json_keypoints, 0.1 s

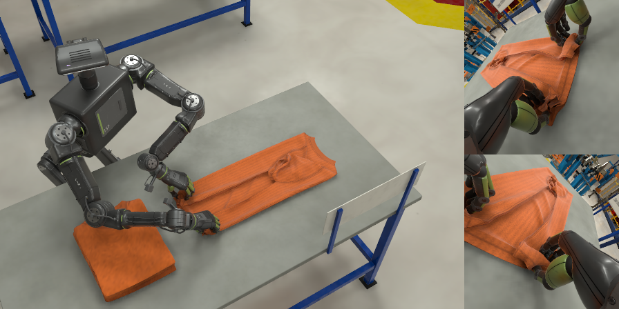R 602 -147 17, 2 4 -100, 42 90 4, 21, tips 16 35 121, 21 69 124, 5 73 124, -13 72 122, -28 74 110. L 438 -64 17, 3 2 -100, -91 -42 -3, 19, tips 17 -36 121, 21 -68 125, 4 -72 124, -12 -72 122, -28 -74 109. Base. Camera 1232 -1000 1721, -33 55 -77, 87 50 -1
{"right": {"points": [599.5, -152.2, 137.2, 593.4, -165.8, 16.5, 610.6, -129.2, 18.3], "thumb": [15.9, 35.2, 120.6], "index": [21.0, 68.5, 123.7], "middle": [4.5, 72.9, 123.7], "ring": [-12.7, 71.9, 121.9], "little": [-27.7, 74.1, 109.6]}, "left": {"points": [435.4, -66.2, 137.1, 420.8, -72.5, 16.5, 456.2, -56.3, 17.7], "thumb": [16.8, -36.2, 120.9], "index": [20.7, -68.1, 124.5], "middle": [4.0, -72.3, 124.3], "ring": [-12.3, -72.2, 122.0], "little": [-28.0, -74.2, 109.4]}, "base": [0.0, 0.0, 0.000]}

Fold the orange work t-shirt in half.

{"right": {"points": [599.8, -151.0, 136.9, 596.2, -159.6, 16.4, 608.6, -133.2, 17.7], "thumb": [16.3, 41.2, 119.6], "index": [20.9, 62.2, 123.3], "middle": [4.5, 66.9, 123.8], "ring": [-12.7, 67.0, 121.9], "little": [-27.7, 69.2, 109.6]}, "left": {"points": [436.9, -65.7, 136.9, 426.1, -70.2, 16.5, 454.0, -57.4, 17.4], "thumb": [16.2, -38.4, 120.9], "index": [20.7, -62.6, 123.2], "middle": [4.0, -66.8, 124.3], "ring": [-12.3, -65.7, 122.0], "little": [-27.5, -67.7, 109.4]}, "base": [0.0, -0.1, 0.000]}
